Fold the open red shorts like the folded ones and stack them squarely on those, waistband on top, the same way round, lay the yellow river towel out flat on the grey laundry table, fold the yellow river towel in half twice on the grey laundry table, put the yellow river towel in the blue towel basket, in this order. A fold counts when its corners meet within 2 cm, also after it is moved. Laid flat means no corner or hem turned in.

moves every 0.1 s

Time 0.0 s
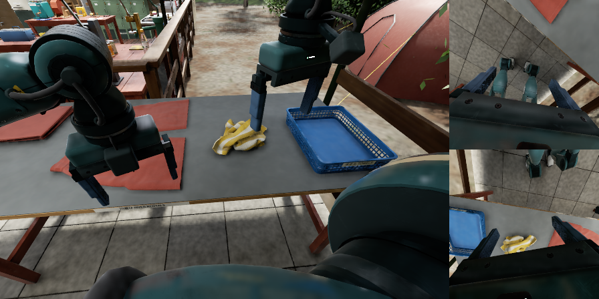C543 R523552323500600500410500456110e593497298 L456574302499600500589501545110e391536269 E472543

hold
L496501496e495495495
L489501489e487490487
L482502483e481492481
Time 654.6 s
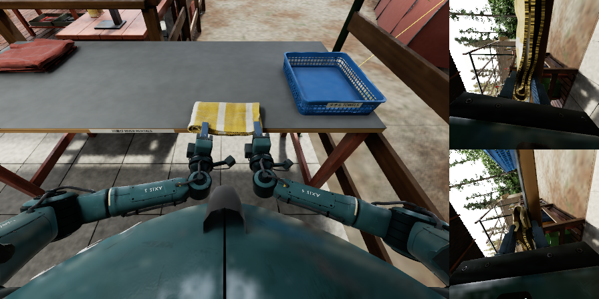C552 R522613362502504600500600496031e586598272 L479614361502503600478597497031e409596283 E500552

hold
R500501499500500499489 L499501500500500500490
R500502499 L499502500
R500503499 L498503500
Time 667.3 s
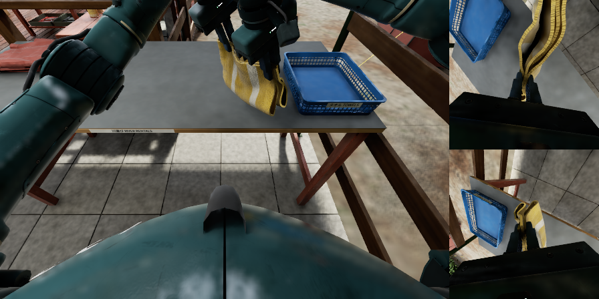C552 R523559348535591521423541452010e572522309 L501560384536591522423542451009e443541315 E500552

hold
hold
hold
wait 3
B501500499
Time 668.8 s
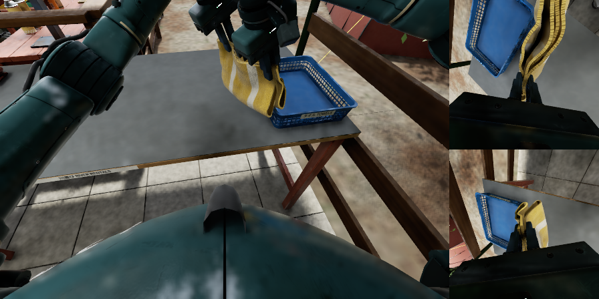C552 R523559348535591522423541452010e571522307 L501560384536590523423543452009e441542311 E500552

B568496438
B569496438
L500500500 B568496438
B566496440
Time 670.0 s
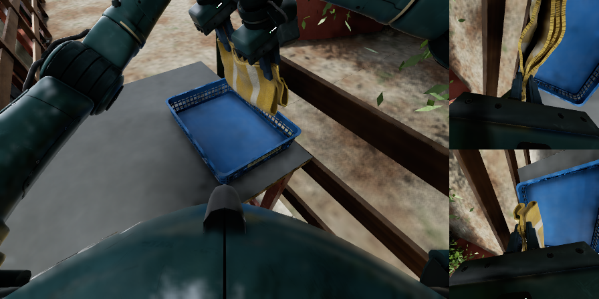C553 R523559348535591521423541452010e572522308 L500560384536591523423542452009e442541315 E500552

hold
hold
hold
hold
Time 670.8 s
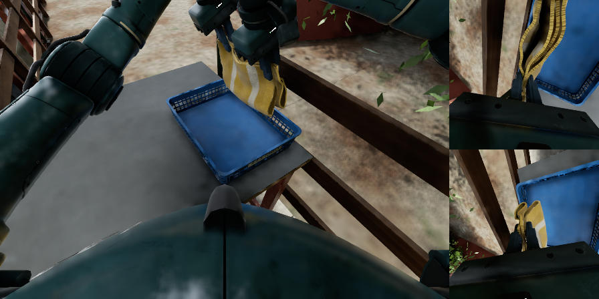C552 R523559348535591522423541452010e572522309 L500560384536591523423543452009e442542315 E500552

hold
hold
R500503500 L500503500
R500506500e501497499 L500506500
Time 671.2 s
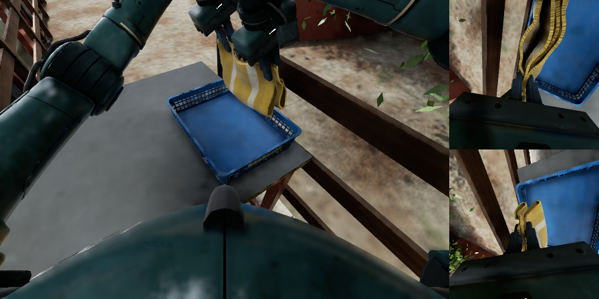C552 R523559348535591521423541452010e572522309 L500561384536590523423543452009e442542315 E500552

R501507501e502495498 L501508501
R501506501e502495498 L501507501
R501507500e501496499 L501507500
R501508500501500500500e502497499 L501508500
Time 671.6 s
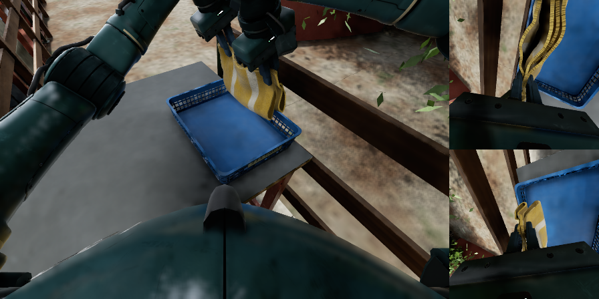C552 R523563348535591522423541452010e573520308 L501564384536591523423542452009e442544315 E500552

R501509500e502497499 L500509501
R501509501e501497499 L501509501
R500509501e500496499 L501509500
R500509500e500497499 L501510500
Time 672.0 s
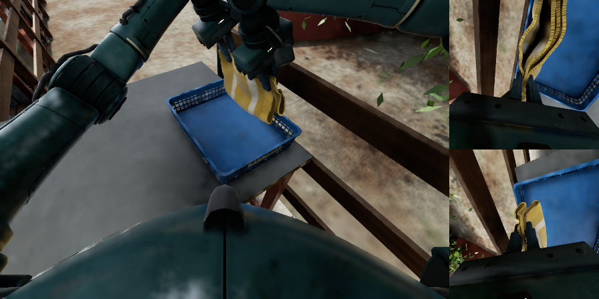C552 R524567348535591522423542452010e574519307 L501568385536591523423542452009e442546315 E500552

R501510500e500497499 L500510500
R501510501e501498499 L500510500
R500510500 L501510500
R500511500 L501511501
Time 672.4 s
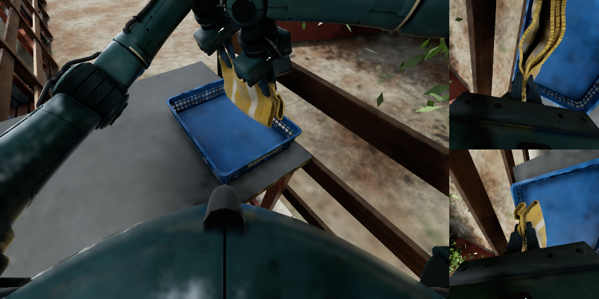C552 R524570349535591522423542452010e574519307 L501572385536590523423543452009e441549315 E500552

R500512500501500499500 L500511500
R500512500 L500512500
R500511499500500500500 L500512500
R500512500 L500512500
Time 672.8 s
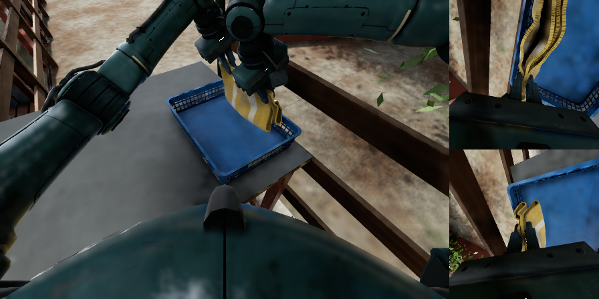C552 R524576348536591522423542452010e574521308 L501577385536591523423543452009e441552314 E500552

R500512500 L500512500
R500512500 L500512500
R500512500 L500511500500500500500
R500512500 L500511500
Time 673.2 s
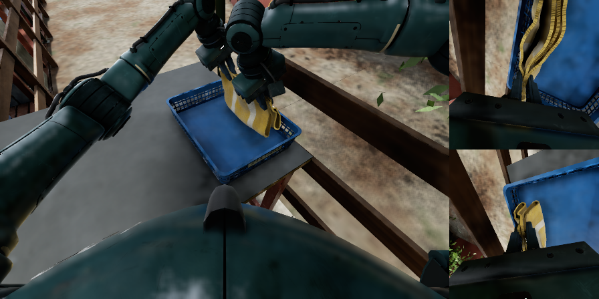C552 R524581349536591522423542452010e574524309 L501582385536591523423542452009e441555314 E500552

R499511500 L499511500
R499510499 L499511499
R497510498501501499500 L497510498
R495510496 L494510497500500499500
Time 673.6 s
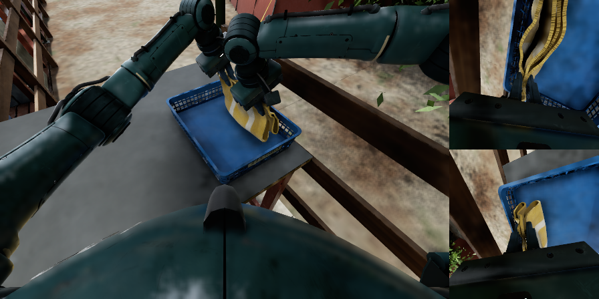C552 R523586348537590523423543452010e573526309 L501587384536591523423542452009e439558313 E500552

R493509495501500499500e493500502 L492509496
R492508495 L492508495501501499500
R492506495 L492507495
R492507495 L492506495
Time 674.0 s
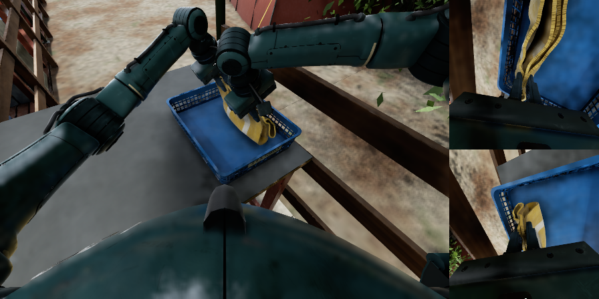C552 R520589346537590523424544452010e570527310 L498590382537590523424544453009e435563312 E500552

R492506495501501499500 L492505495500500499500
R492505495 L492505494
R492505495 L492506495
R492505495500500500500 L493505495
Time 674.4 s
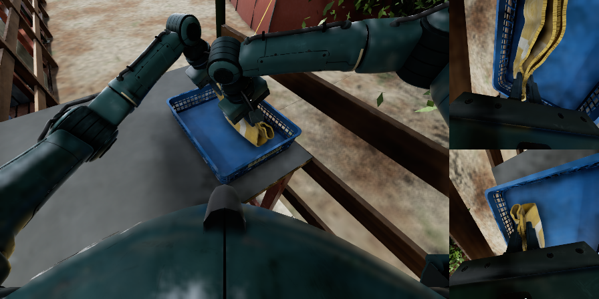C552 R517591344538589524424545453010e567528311 L494593380538589523424545452009e430566310 E500552

R492505495 L493506495501500500500
R493505495 L492505495
R494506495 L493505496
R494506496 L494505496
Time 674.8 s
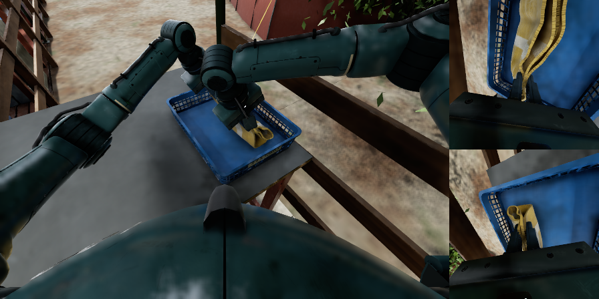C552 R514594342538589524424545453010e564530312 L491595378538589524424545452009e426569309 E500552

R494505496 L495506496
R494505496 L494505496
R494505497 L494505497
R494505497 L495505497
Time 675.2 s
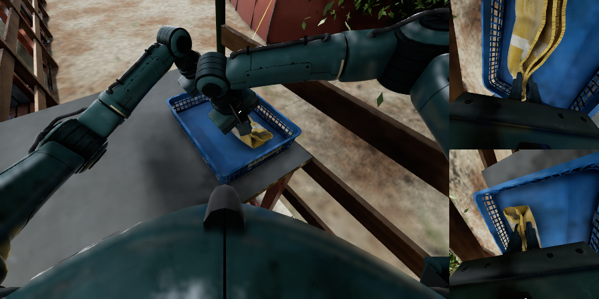C552 R511596341538589524424545453010e562531312 L489597377538589524424545453009e424571307 E500552

R495504497 L495505497
R496504497 L496504497
L498502498
hold
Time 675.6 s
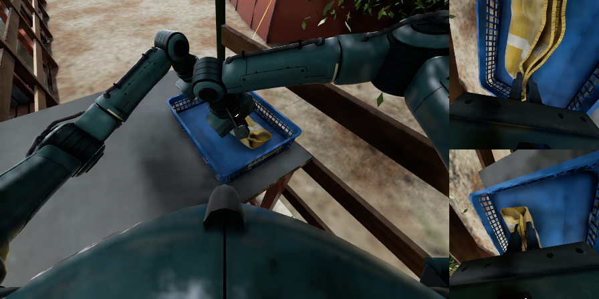C552 R510598340538589524424545453010e561532313 L487599376538589524424545453009e422573306 E500552

R500500500 L500500500
hold
hold
hold
L500500500
R499500499
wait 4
R500501500 L499501500
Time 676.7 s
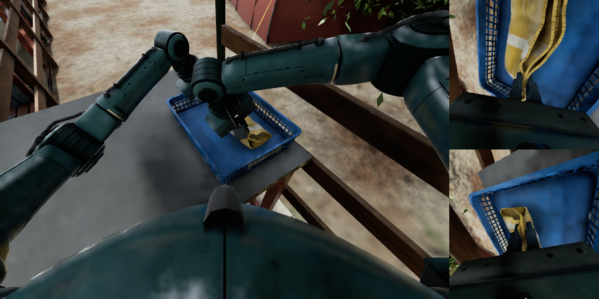C552 R509598339538589524424545453010e560532313 L487599376538589524424545453009e422573306 E500552

R499502500 L498502499
R498502499 L498502498
R497503498501500499500 L497502498
R497503498 L497503498
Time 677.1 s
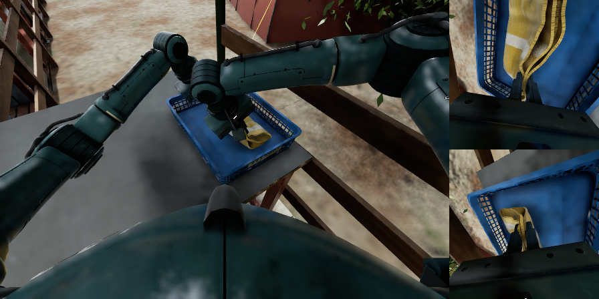C552 R509599339539589524425546453010e559533313 L486600375538589524424545453009e421573306 E500552

R497504498 L496504498500501499500
R497504498 L496504498
R497504498 L496504498
R497504498 L497504498
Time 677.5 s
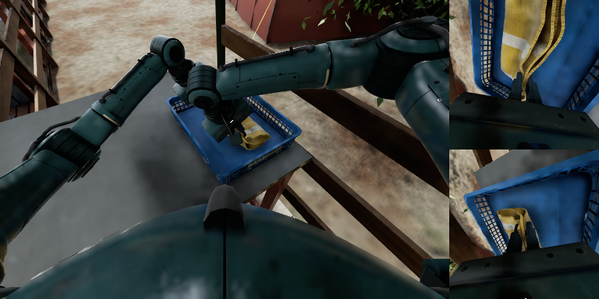C552 R507600338539589524425546453010e558534313 L484601374539589524424546453009e419575304 E500552

R497504498 L497504498
R496504498 L497504498
R496504498 L497504498
R497505498 L497505498
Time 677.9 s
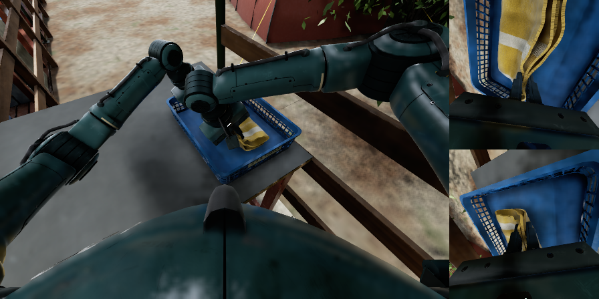C552 R506602337539589524425546453010e556535313 L483603373539589524424546453009e418576303 E500552

R498505498 L497505498
R497504498 L497505498
R497504498 L497504498
R497504498 L497504498
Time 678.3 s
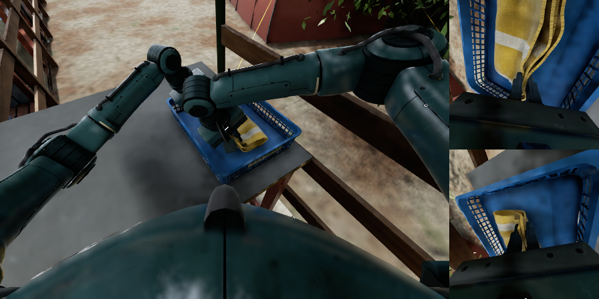C552 R505604336539589524425546453010e555537313 L482605373539589524424546453009e417577302 E500552

R497504499 L497504498
R497504499 L497504498
R498504498 L498504498
R498504498 L498504499
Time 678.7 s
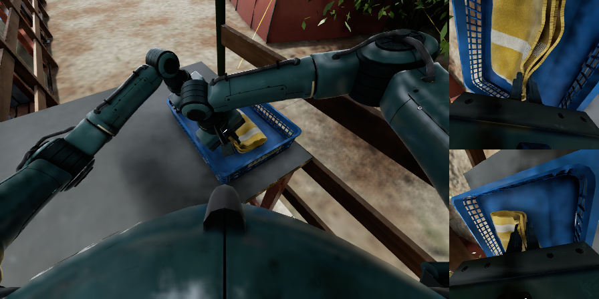C552 R504606336539589525425546453010e554538313 L481607372539589524424546453009e415578301 E500552

hold
hold
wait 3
L500500499
hold
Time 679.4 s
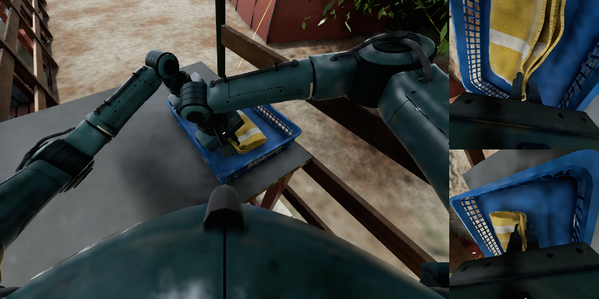C552 R503606336539589524425546453010e554538313 L480608372539589524424546453009e415579301 E500552

hold
hold
R499500499500500500514 L499500499500500500515
R497500498 L498500498
R496500497 L497500498500499500500
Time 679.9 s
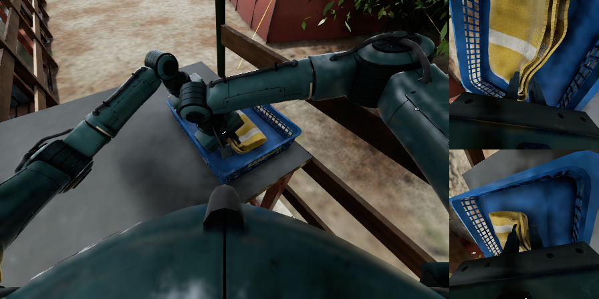C552 R503606335539589524425546453023e553538313 L480608371539589524424546453024e414579301 E500552

R497500498e496498500 L497500499
R498500498499500501500e498498500
Re500498500
R500500500500500500500
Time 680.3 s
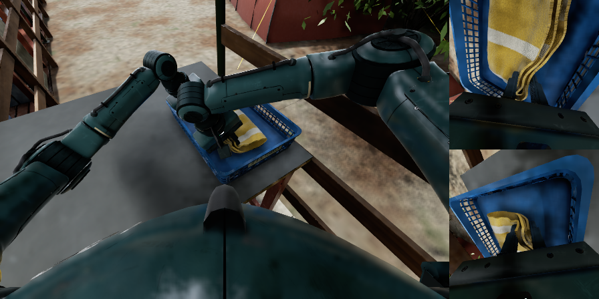C552 R502606334538589524424545452024e553537313 L479608371539589524425546452024e414579300 E500552

hold
L500500499
R500501500500500500513 L500500499500500501513
R499501499 L499500499
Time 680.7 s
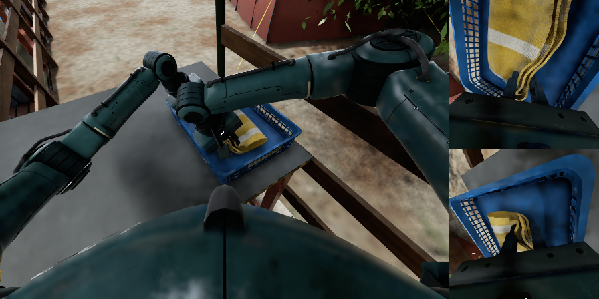C552 R502606335539589524425545453030e552537313 L479608371538589524425545452029e414579300 E500552

R498500499500500501500 L498500499500500501500
R497500498 L497500498500500501500
R497500498500500501500 L497500498500501501500
hold
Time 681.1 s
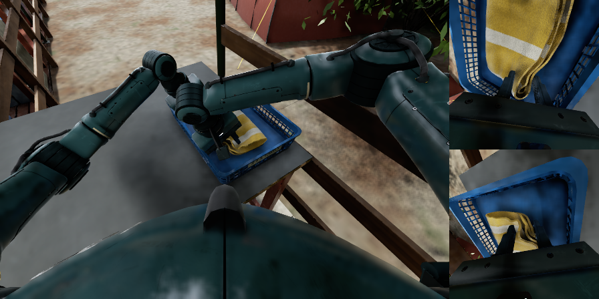C552 R501607334538589524424545453037e552538313 L478608370537590524424544453037e413579300 E500552

R499500500 L499500499
hold
hold
R499500499499500501512 L499500500499500501512
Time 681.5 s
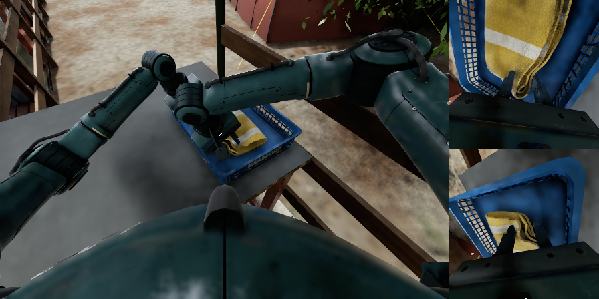C552 R501607334537590524424544453037e552538313 L478608370537590524424544453037e413579300 E500552

R498499498498500502500 L498500499498499502500
R497499498498500502500 L497500499498499502500
R497499498498500502500 L497500499498500502500
hold
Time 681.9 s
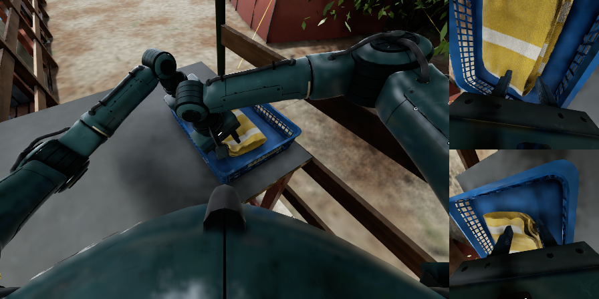C552 R500606333535591522423542452049e553538313 L477608369535591522423541451049e413578301 E500552

hold
hold
hold
R499500500499500501500 L499500499500500501500
R498499499499500502500 L498499498499500502500
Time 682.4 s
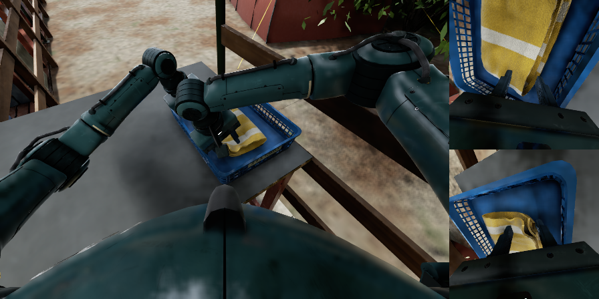C552 R499606333534592521422539451049e553538313 L476608369533592521422539451049e413578301 E500552

R498498499498500503500 L497498498498500503500
R498498499498500504500 L498498498498500503500
R498498499498500504500 L498498498498500504500
R498499498498500504500 L497498498498500504500
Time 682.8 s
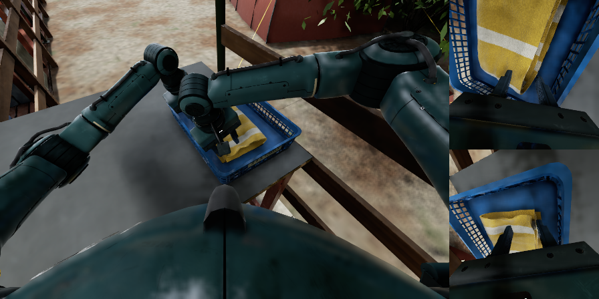C552 R498605332529594518421535450049e555538313 L475607368529594519421535450049e414576302 E500552

R497499498498500503500 L498498499498500503500
R498499499499500502500 L498499499498500502500
R499499499499500501500
hold
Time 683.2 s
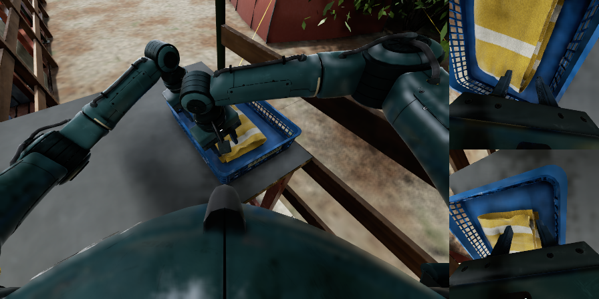C552 R497605332526595516419531449049e556539313 L475606368526595517420531449049e415575303 E500552

R500500500
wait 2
R500497500 L500497500
R500494500 L500494499
R500491500 L500491499
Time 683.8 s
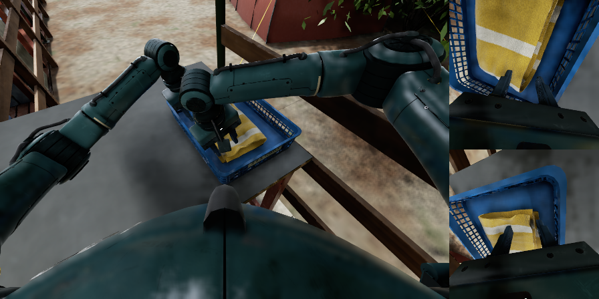C552 R497604332526595516419531449049e556538313 L475605368526595517420531449049e415574303 E500552

R500489500 L500490500
R500488500 L500488500
R499487500 L500487500
R499487500 L500487500
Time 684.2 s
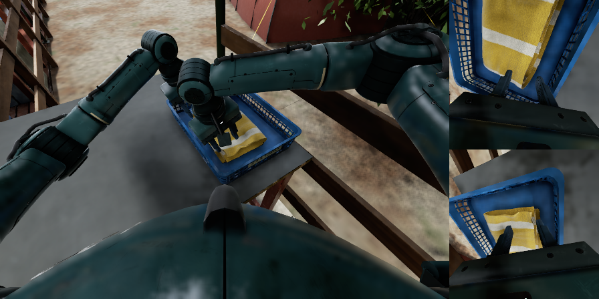C552 R497599332526595516419531449049e557536313 L474600368526595517420531449049e414572304 E500552

R499487500 L500486500
R500487499 L500486500
R500487499 L500487500
R500488500 L500488500
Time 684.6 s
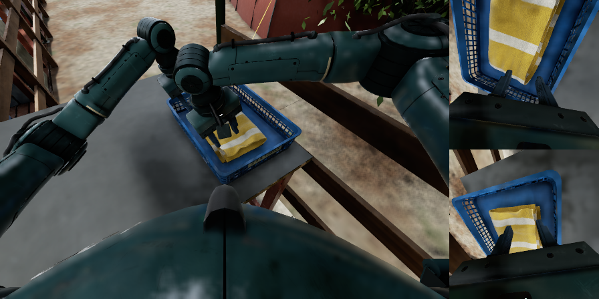C552 R497593331526595516420531449049e557533313 L474594368526595517420531449049e415570306 E500552

R500489501 L500489499
R500490500 L500491499
R500492500 L500493500
hold
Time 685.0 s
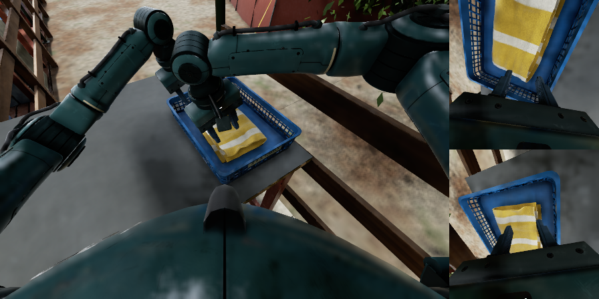C552 R497589332526595516420531449049e557531313 L474590368526595517420531449049e415568306 E500552

hold
L500500500
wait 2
R499500499501500499500e496496500 L497499497
R497500497502500498500e493496500 L494497495501501499500
